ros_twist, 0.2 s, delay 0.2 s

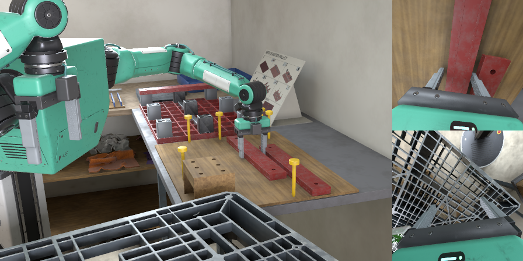R 327 -385 337, 0 0 -100, 0 100 0, 110. L 501 464 27, -1 0 -100, 86 51 -1, 67. Base. Camera 768 -1018 576, -29 91 -29, 96 29 -4

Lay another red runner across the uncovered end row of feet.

right_twist: {linear: {x: 0.000, y: 0.000, z: 0.000}, angular: {x: 0.00, y: 0.00, z: 0.00}}
right_gripper: {position: 0.110}
left_twist: {linear: {x: 0.000, y: 0.000, z: 0.000}, angular: {x: 0.00, y: 0.00, z: 0.00}}
left_gripper: {position: 0.045}
cmd_vel: {linear: {x: 0.000, y: 0.000}, angular: {z: 0.00}}
